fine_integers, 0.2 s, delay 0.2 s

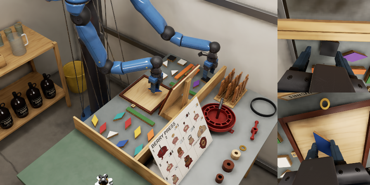R 438 21 62, 0 0 -100, 0 -100 0, 36. L 625 392 53, 0 0 -100, -15 -99 0, 69. Base. Camera 1226 -1112 1349, -46 56 -69, 77 64 0
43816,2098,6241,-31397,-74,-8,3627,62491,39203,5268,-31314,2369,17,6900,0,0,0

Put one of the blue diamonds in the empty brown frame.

43807,1971,4126,-31397,-82,-4,2683,62447,37413,3425,-31311,2384,22,6900,10,2,0
